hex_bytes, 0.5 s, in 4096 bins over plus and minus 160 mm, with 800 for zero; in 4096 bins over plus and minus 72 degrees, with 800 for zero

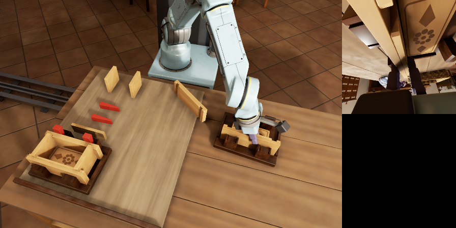R 258 616 394, 39 91 -16, 38 0 93, 15. Camera 689, 0 78 62, 100 0 0

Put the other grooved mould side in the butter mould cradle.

8008058048008057FE858
